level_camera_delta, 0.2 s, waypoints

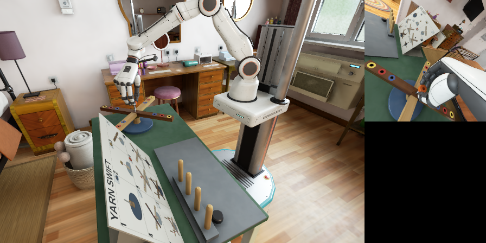R -264 414 882, 0 100 -1, -30 -1 -96, 21, tips 22 43 176, 33 85 178, 9 85 178, -14 61 79, -31 60 72. Base. Camera 577, 0 53 85, 100 0 0

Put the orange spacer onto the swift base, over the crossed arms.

R497504504501500500485t501509498i499496499m500495498r500500500l501499500 B500500500
